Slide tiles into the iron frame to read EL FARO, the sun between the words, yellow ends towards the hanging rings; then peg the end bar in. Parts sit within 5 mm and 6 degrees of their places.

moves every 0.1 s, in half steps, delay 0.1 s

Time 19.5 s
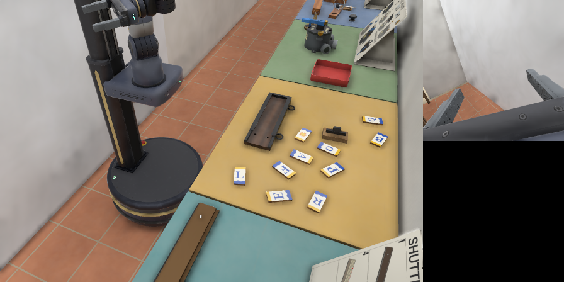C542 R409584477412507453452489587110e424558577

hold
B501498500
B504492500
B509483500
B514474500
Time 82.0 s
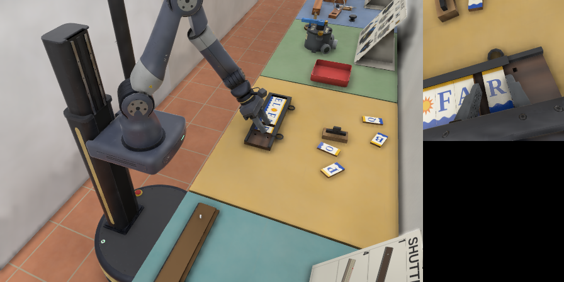C542 R549691482555580475458501409044e476570486

R534448480500506492500
R558460470498508490500
R578478462496510492500
R586496456496512494500
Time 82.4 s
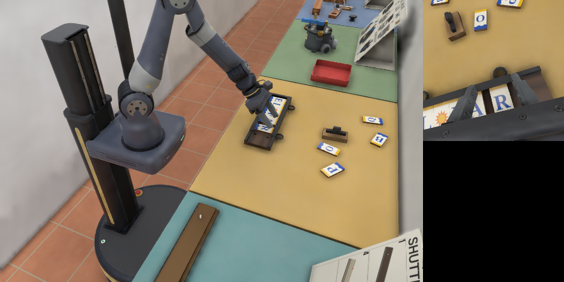C542 R559682477558576472454502411060e477570483

R588504456496512494500
R588508458494512494500
R584512458494510494500
R584518458494510494500
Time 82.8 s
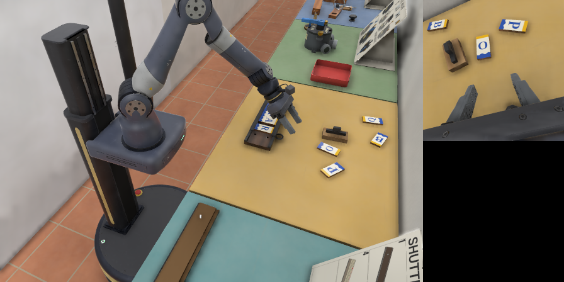C542 R579683468558573464447501415060e490579481

R584520458496508494500
R578522462496508494500
R566520468496506494500
R546516478498504496500
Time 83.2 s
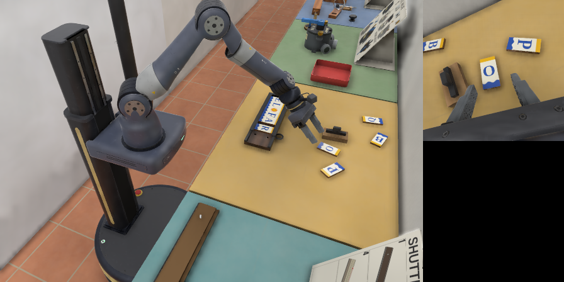C542 R596688460558570458441500419060e502590479

R526510486498502496500
R510504494
hold
hold
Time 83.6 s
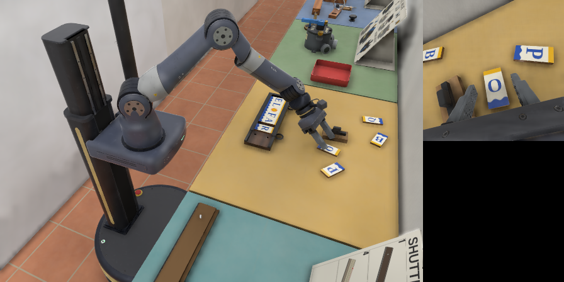C542 R602690457559568456440500420060e505594479

hold
hold
hold
R496496500
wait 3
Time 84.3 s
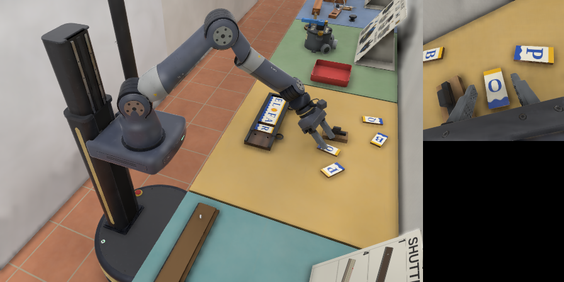C542 R602690457559568456440500420060e505593479

R506508496500502500500
R514516492500504500500
R512522492
R506520494
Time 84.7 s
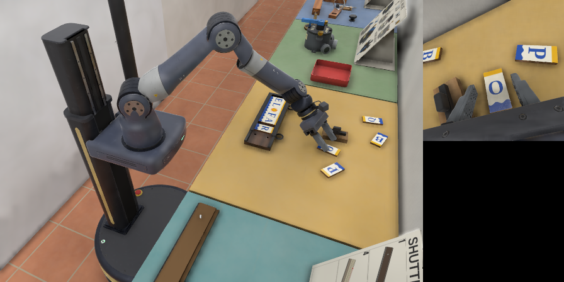C542 R604694456558568455439500421060e507597479

R500514498
R498506498
R498502500
hold
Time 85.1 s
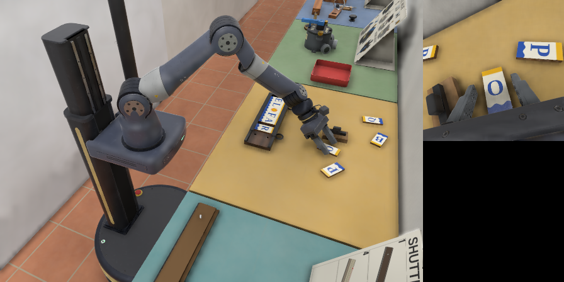C542 R605696456558568455439500421060e508599479

hold
R496498498500500500466
hold
hold
hold
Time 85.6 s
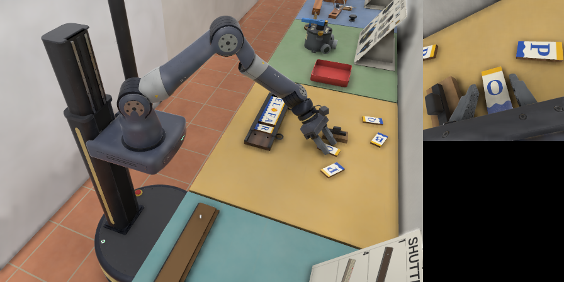C542 R604696456558568455439500421046e508599479

hold
hold
hold
hold
R498484500
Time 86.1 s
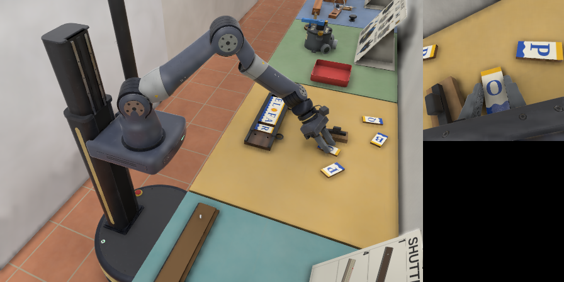C542 R604696456558568455439500421036e508599479

R494468500
R476452502500500498500
R454444506496498496500
R426452512494496496500
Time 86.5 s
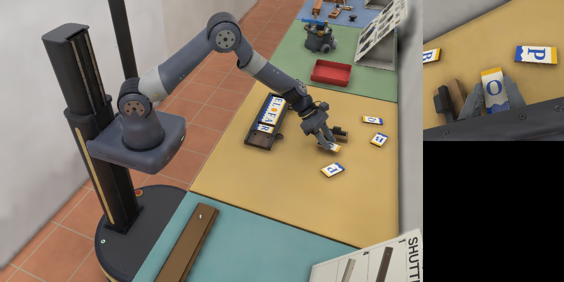C542 R601689456559567455439500421036e502591479

R408468514494494498500
R400482514496492498500
R396492516496490498500
R396498518498490500500
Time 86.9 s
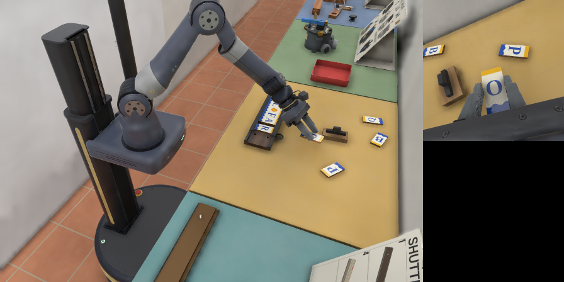C542 R582683460563564456444498417036e490579480

R396500518500488500500
R398506518502488502500
R398510518504488502500
R406512516504488504500
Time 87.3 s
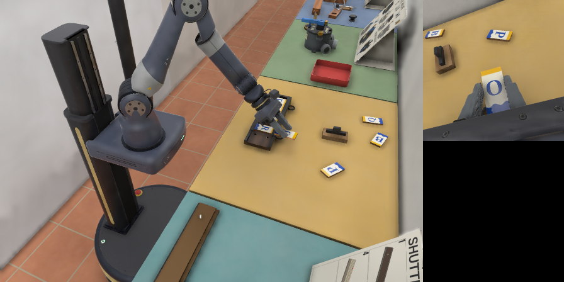C542 R559684464566565462451498413036e478571481

R418514514506488504500
R440512510504492504500
R464508506504496504500
R484504502502498502500
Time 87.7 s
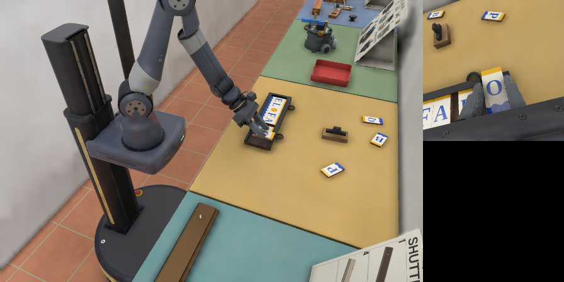C542 R543686467567568469458500409036e473568481

R494502500
hold
hold
hold
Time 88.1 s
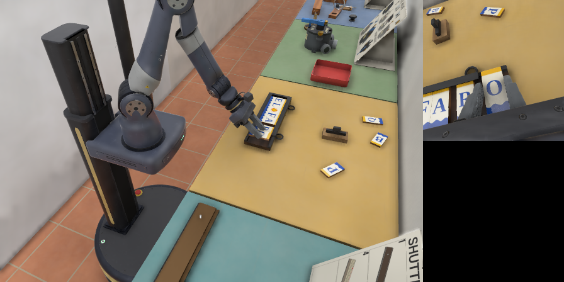C542 R542687468566568469458500409036e473568481

hold
R500500498
hold
R500500498
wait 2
R498506504
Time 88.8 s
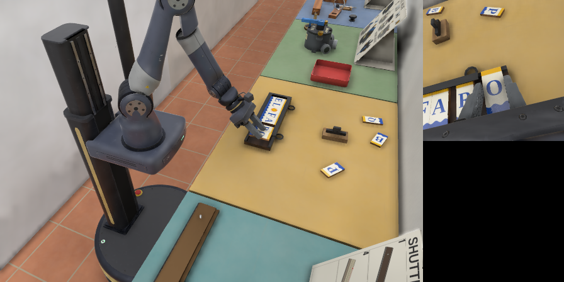C542 R542687467566568469458500409036e473568481

R500512508
R500518506
R500518502
R498514500
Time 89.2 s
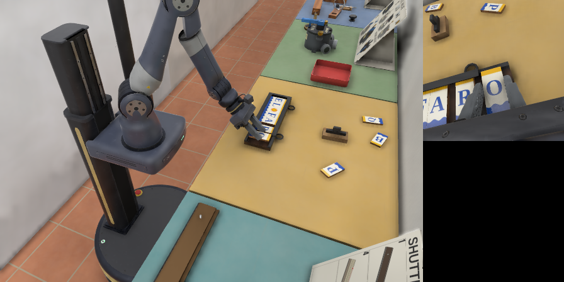C542 R543691469566568469458500409036e477571482

R498510500500500500510
R498506498500500500508
hold
hold
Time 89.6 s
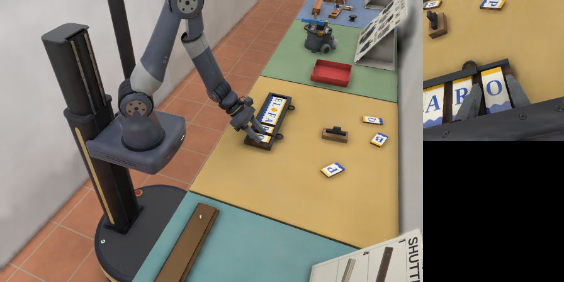C542 R543692469566568469458500409044e479572483

R498496500
R498486500
R498476496500500500460
R492478484500500500460
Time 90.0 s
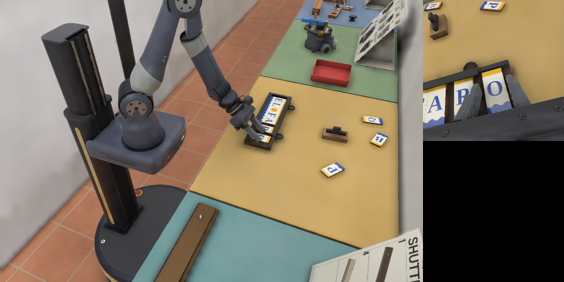C542 R542690469566568469458500409035e476570482

R486486470500500500465
R484496464
R484502468
R490504480
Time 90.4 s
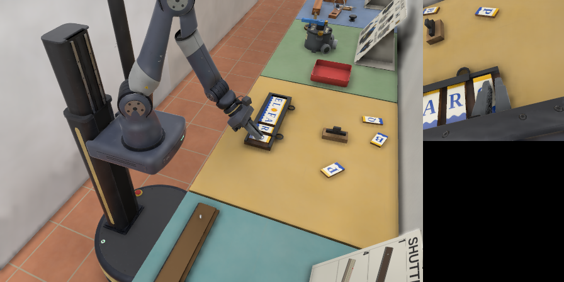C542 R540688462566568469458500409000e474568478

R496506492
R498512498
R498516500
R498514500
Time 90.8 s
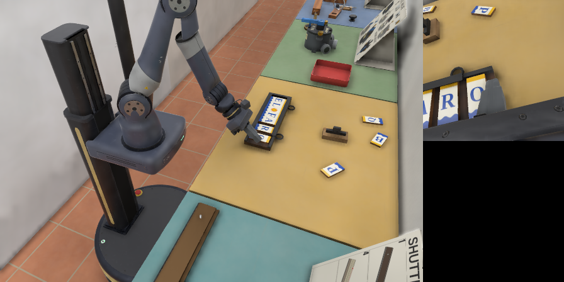C542 R539691461566568469458500409000e477570478

R500508498
R500504498
hold
hold
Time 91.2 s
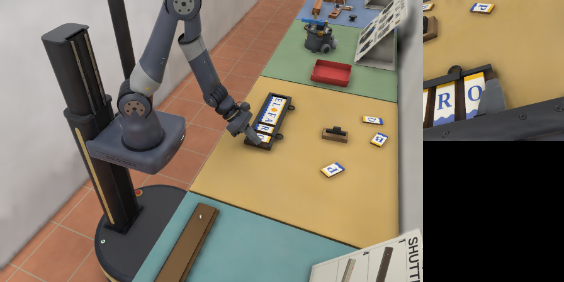C542 R539692461566568469458500409000e478571478

hold
R502498508
R506498518
R512500528
R514500534
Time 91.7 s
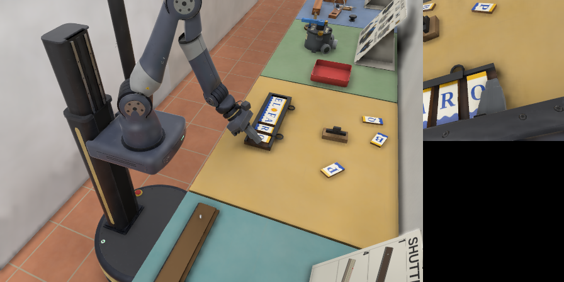C542 R540692464566568469458500409000e479571480

R514500536
R512498530
R510498522
R508498516
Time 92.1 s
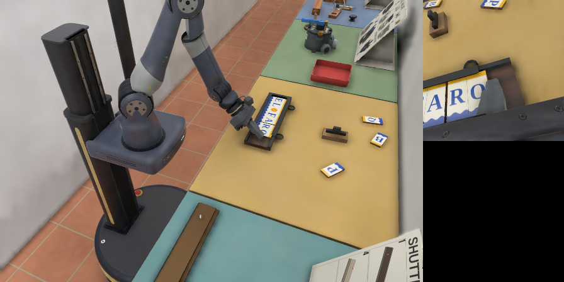C542 R544692471566568469458500409000e479572484

R504500510
hold
R500498500
hold
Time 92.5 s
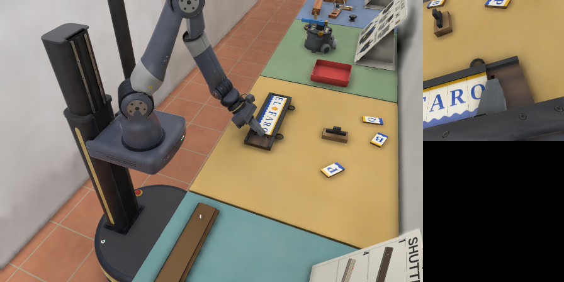C542 R544692473566568469458500409000e479572485

hold
hold
R498488498
R500472496500498498536
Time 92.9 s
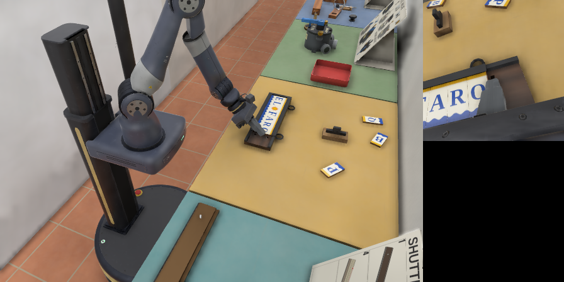C542 R545691473566568469458500409000e478572485

R514454496500500496500
R532446496498502496500
R560452498496502496500
R582466500496502498500
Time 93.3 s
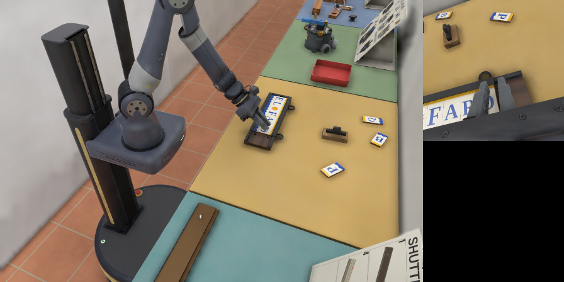C542 R552681472568566468458499409026e473568483

R590480502496502502500
R594486502498502504500
R594492502498500506500
R592496502500498506500
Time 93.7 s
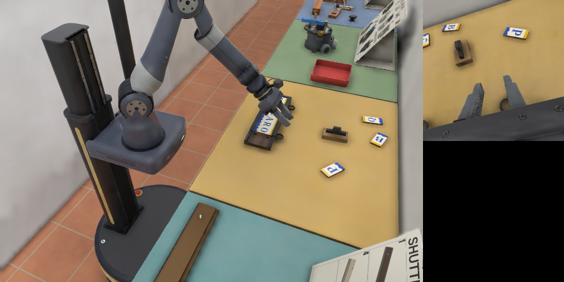C542 R573678473566567466457496410036e482573483

R594498504502496504500
R594500502504494504500
R594504504504492504500
R592506506504490502500
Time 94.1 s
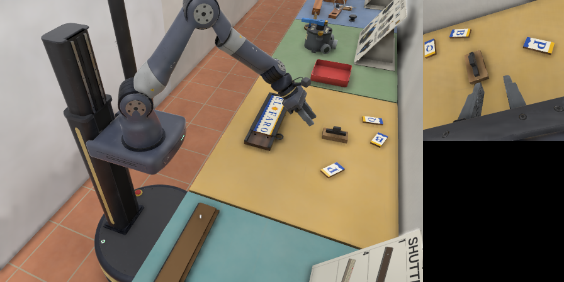C542 R594678474565570470460497408036e493582483

R584508506504488500500
R574508504504490500500
R554508502504492498500
R530504500502494498500
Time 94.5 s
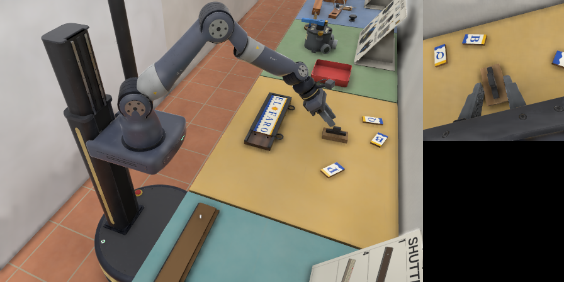C542 R611681475566571476467500406036e502591482

R512500500
hold
hold
hold
hold
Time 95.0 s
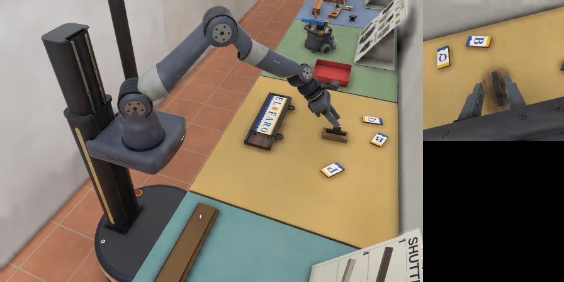C542 R613681475567571477468500405036e503592482

hold
R496496498
hold
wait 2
R506510496
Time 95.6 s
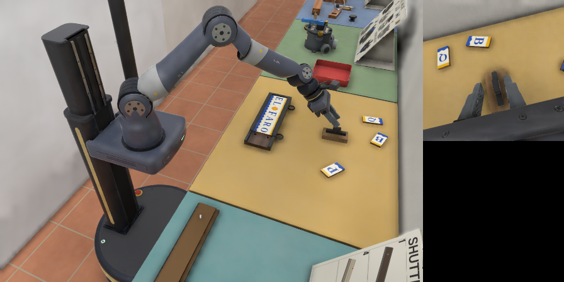C542 R613681475567571477468500405036e503592481

R516524494502502500500
R516530494
R508528496500502500500
R500520498
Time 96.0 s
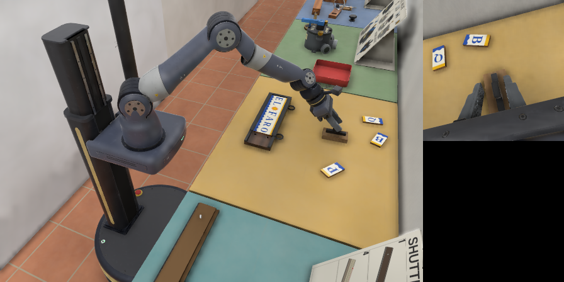C542 R616687474567571477467500406036e507597481

R498512498
hold
hold
R498498500500500500464
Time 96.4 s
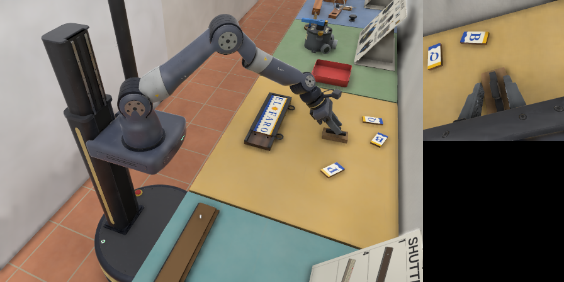C542 R616689474567571477467500406036e508598481

hold
hold
hold
hold
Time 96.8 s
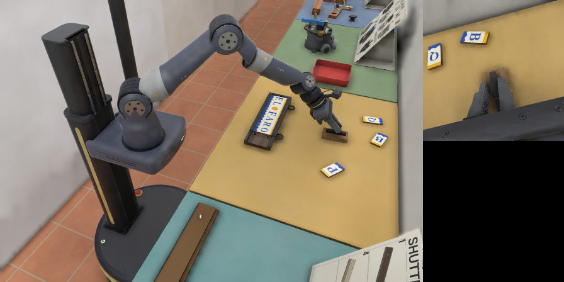C542 R616689474566571476467500406012e508599482

hold
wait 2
R496494498
R496490498
R498486498
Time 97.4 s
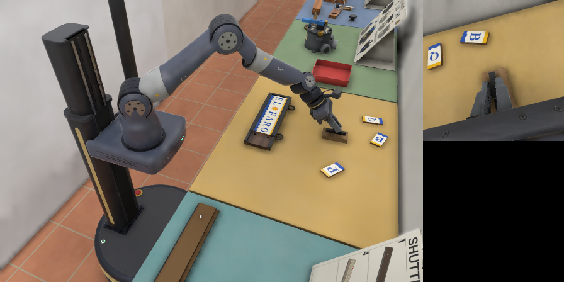C542 R616688474566571476467500406011e508598481

R498482500
R498478500
R492474498
R468462496498502498500
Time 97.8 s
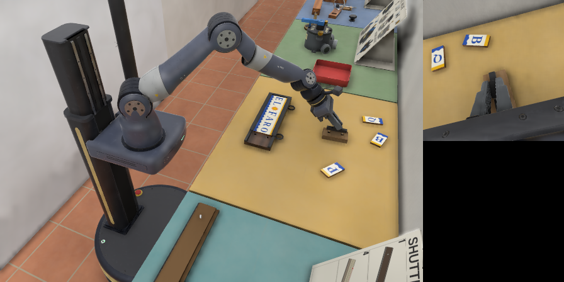C542 R616684474567571476467500406011e506596481

R440454494498506496500
R418462494498508498500
R404478492496508500500
R400490492496508500500
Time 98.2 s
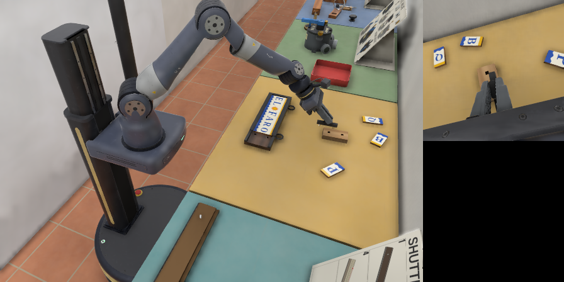C542 R600677473566569472462499407011e495583482

R400494492498506500500
R400498492498506500500
R402502492
R402506492
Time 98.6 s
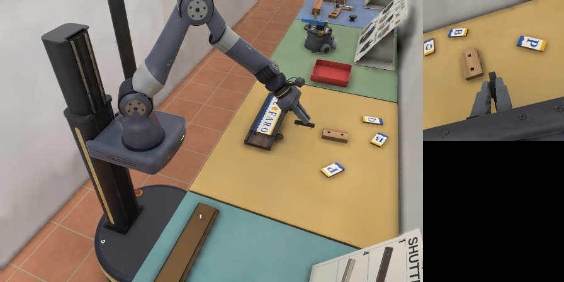C542 R578677472565569468459497409011e483574482

R402508492500502500500
R402510494502502500500
R404512494504500500500
R410514494504500500500
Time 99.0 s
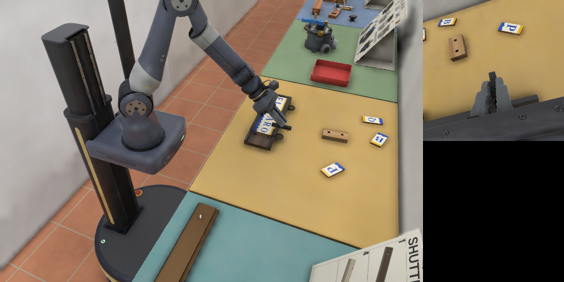C542 R557679471565569469458499409011e473568481

R420516496504500502500
R444512496
R466508498502500502500
R484504498
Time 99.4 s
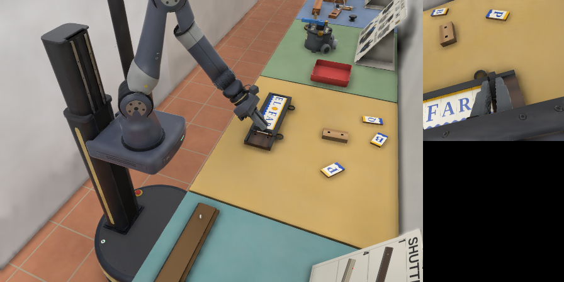C542 R544682470564571471458500409011e468566480

hold
hold
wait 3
R500500500
hold
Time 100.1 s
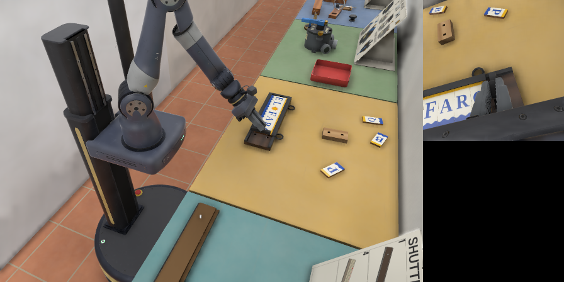C542 R544682470564571471458500409011e468566480

R500500498
hold
hold
R498498500
R500500504
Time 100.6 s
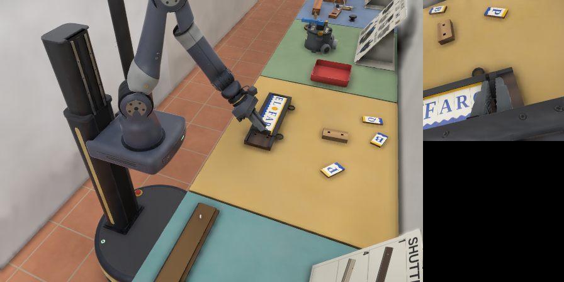C542 R544683470564571471458500409011e468566480

R502502508
R504502508
R504502508
R502504508
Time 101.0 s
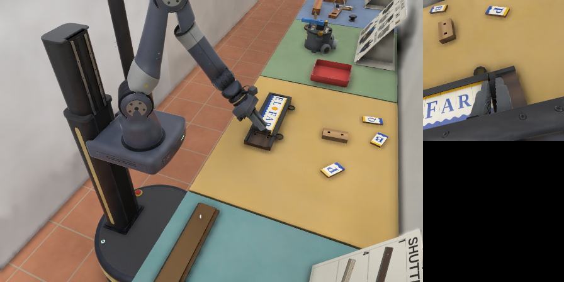C542 R545683472564571471458500409011e470567481

R502506504
R500508500
R498508498
R498508500
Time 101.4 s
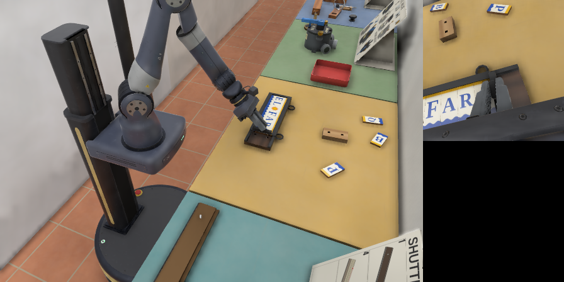C542 R545685473564571471458500409011e472568482

R500508500
R500510498
R498510498
R498498498
